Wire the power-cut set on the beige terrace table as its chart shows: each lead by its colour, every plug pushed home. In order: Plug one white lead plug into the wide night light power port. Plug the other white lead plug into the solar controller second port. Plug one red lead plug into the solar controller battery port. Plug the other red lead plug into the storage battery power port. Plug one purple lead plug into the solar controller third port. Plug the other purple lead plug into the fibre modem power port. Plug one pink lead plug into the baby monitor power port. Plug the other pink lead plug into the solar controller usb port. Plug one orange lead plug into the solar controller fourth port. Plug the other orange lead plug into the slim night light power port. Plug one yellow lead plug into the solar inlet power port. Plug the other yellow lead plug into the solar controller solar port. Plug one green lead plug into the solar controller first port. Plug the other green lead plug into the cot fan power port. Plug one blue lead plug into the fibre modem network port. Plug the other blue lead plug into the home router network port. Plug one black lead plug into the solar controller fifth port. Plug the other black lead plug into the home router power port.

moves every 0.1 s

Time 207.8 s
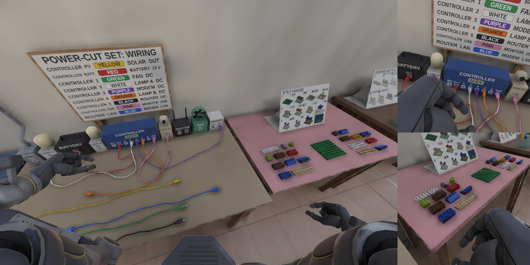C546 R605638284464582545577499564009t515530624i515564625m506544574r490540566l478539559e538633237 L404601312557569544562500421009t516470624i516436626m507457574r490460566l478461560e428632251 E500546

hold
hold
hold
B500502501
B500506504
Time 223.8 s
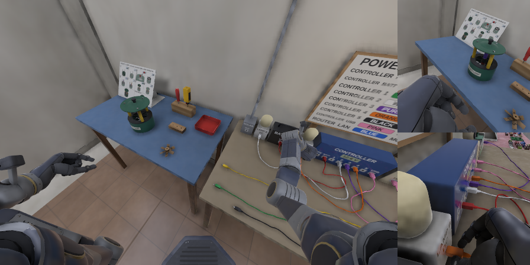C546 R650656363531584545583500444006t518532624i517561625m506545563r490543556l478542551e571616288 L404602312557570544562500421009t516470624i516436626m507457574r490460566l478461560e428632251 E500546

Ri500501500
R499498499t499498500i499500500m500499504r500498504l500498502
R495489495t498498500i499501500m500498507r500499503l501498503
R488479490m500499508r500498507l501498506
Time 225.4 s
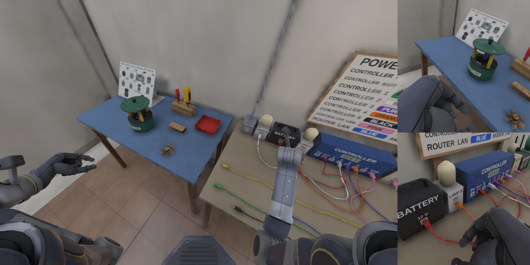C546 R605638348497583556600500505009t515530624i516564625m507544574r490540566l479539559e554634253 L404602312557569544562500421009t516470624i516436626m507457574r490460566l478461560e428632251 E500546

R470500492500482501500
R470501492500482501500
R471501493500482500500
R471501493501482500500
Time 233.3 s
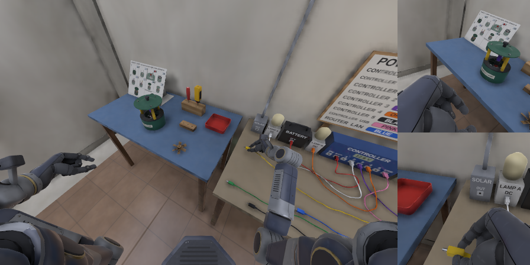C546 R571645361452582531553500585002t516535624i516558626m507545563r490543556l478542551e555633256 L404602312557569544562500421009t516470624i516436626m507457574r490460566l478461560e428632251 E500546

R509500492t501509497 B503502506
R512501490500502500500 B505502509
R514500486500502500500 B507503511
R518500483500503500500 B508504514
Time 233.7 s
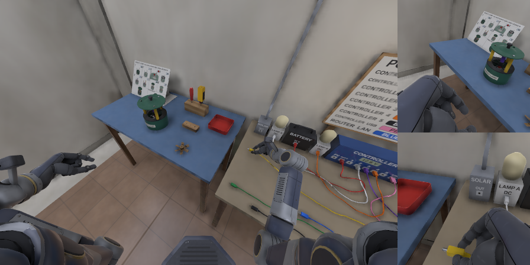C546 R576645357453582532556500583002t516535624i516559626m507545563r490543556l478542551e555634254 L404602313557569544562500421009t516470624i516436626m507457574r490460566l478461560e428632251 E500546

R521500481500504500500 B509505516
R522500478500504500500 B510505519
R524499476500504500500 B511506520
R525500474499504501500 B512506521
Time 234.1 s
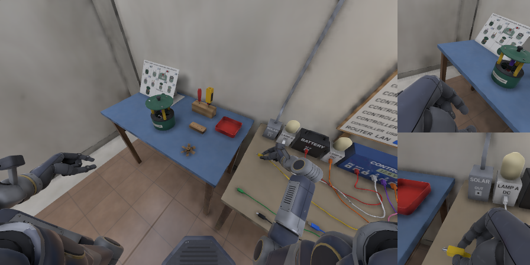C546 R586645348455582535561500580002t516535624i516559626m507545563r490543556l478542551e554634249 L404602312557569544562500421009t516470624i516436626m507457574r490460566l478461560e428632251 E500546

R525500473500504500500 B513507522
R525500472500504500500 B513507523
R525500471500505500500 B512506523
R524500471500505500500 B512506522
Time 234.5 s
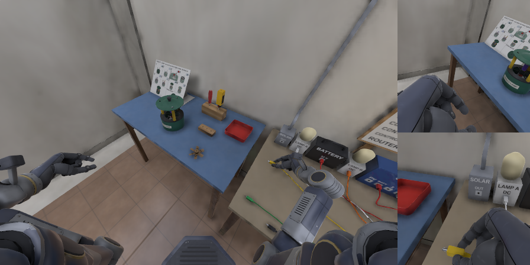C546 R597645336457582538566500575002t516535624i516559626m507545563r490543556l478542551e552635245 L404602312557569544562500421009t516470624i516436626m507457574r490460566l478461560e428632251 E500546

R523500472500504500500 B512506521
R521500474499504500500 B511506520
R518500476500504500500 B510505518
R516500478500503500500 B509505516
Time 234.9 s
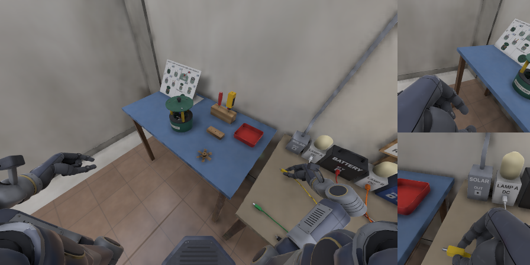C546 R606645324460582541571500571002t516535624i516559626m507545563r490543556l478542551e551635244 L404602312557569544562500421009t516470624i516436626m507457574r490460566l478461560e428632251 E500546

R514500481500502500500t502508498 B508504514
R511500485500502500500 B506503511
R508500488500502500500 B505502508
R505499492 B503502506
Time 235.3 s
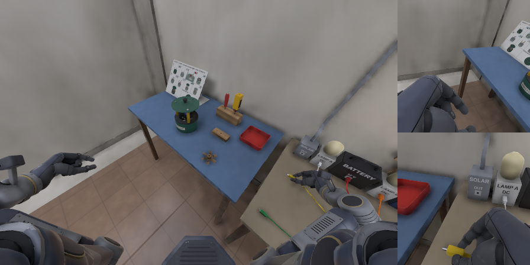C546 R611645318461582542573500568002t517535624i516559626m507545563r490543556l478542551e551635244 L404602312557569544562500421009t516470624i516436626m507457574r490460566l478461560e428632251 E500546

R503499496
R501500498
hold
hold
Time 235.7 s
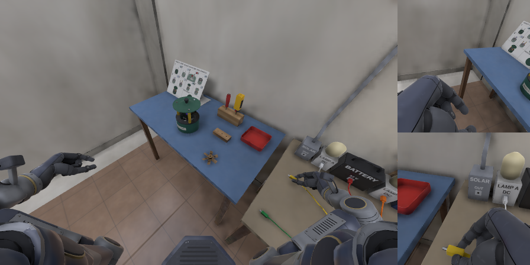C546 R611645317461582542573500568002t517535624i516559626m507545563r490543556l478542551e551635244 L404602313557569544562500421009t516470624i516436626m507457574r490460566l478461560e428632251 E500546

hold
hold
R501497503500503500500
R502494507500506500500
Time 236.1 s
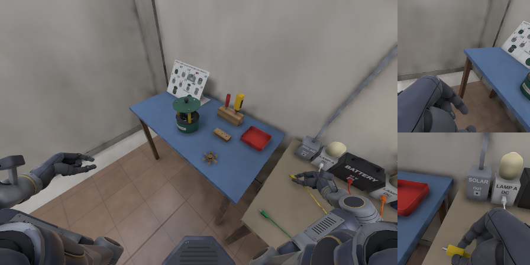C546 R612644318462582543575500566002t517535624i516559626m507545563r490543556l478542551e551635244 L404602312557569544562500421009t516470624i516436626m507457574r490460566l478461560e428632251 E500546

R503494511500510500500t500507498
R504495514500515500500
R505496517500517500500
R506497518500519499500m500500501
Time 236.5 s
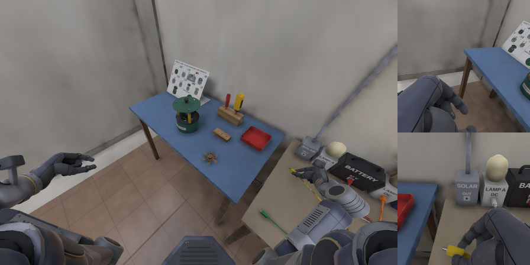C546 R614642325473582550588500548002t517535624i516558626m507545563r490543556l478542551e550635243 L404602312557569544562500421009t516470624i516436626m507457574r490460566l478461560e428632251 E500546

R506498518500519499500i501492497
R506499518500519500500t500508498i501491497
R507500518500520500500t500507498i501492497
R508500518500520500500
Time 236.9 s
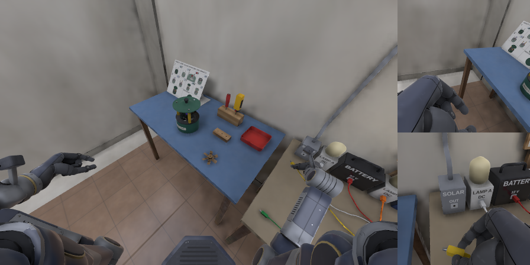C546 R618642333489582556598500520002t516535625i516558625m507545563r490543556l478542551e551635245 L404602312557569544562500421009t516470624i516436626m507457574r490460566l478461560e428632251 E500546

R508501517500519500500r500500501
R508501516500519500500
R508501515500520500500
R508501515500520500500
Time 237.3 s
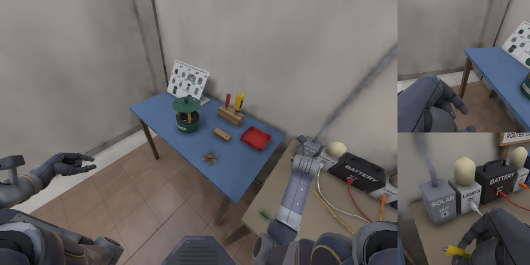C546 R622642341505582556600500491002t516535625i516558625m507545563r490543557l478542551e554634252 L404602312557569544562500421009t516470624i516436626m507457574r490460566l478461560e428632251 E500546

R509503515500519500500
R510504514500519500500
R510504513500520500500
R510504512500520500500
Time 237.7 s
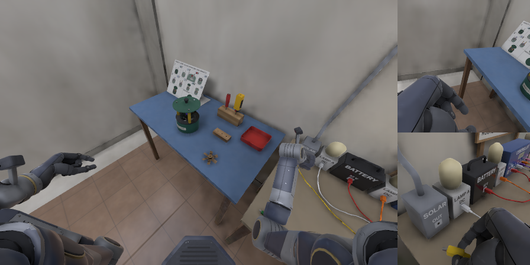C546 R627644347521582553593500463002t516535625i516558625m507545563r490543557l478542551e556632263 L404602312557569544562500421009t516470624i516436626m507457574r490460566l478461560e428632251 E500546

R511506512499519500500
R512507511499519500500
R514508509500519500500
R515509508500519500500
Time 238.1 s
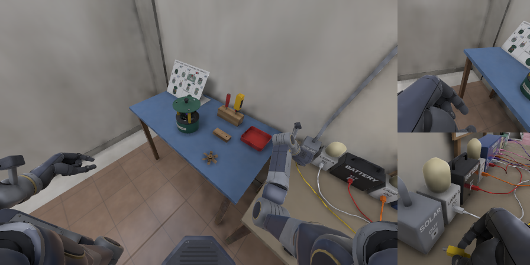C546 R633648351535583544578500438002t516535625i516558625m507545563r490543557l478542551e558626276 L404602312557569544562500421009t516470624i516436626m507457574r490460566l478461560e428632251 E500546

R515511506500516500500
R515511504500512500500
R516512501500507500500
R516512499
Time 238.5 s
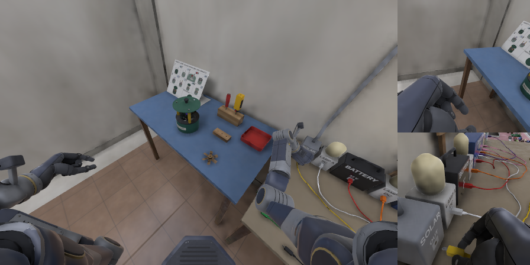C546 R640653352541583537568499426002t516535625i516558625m507545563r490543557l478542551e562620285 L404602312557569544562500421009t516470624i516436626m507457574r490460566l478461560e428632251 E500546

R512511498
R509508498
hold
R501501499
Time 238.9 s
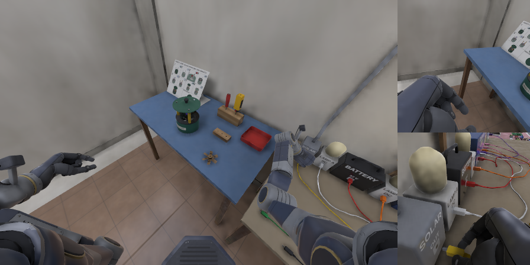C546 R643656352541583538568499427002t516535625i516558625m507545563r490543557l478542551e564620285 L404602312557569544562500421009t516470624i516436626m507457574r490460566l478461560e428632251 E500546

hold
hold
R503499501500501501500
R505499502500502502500
R505499503
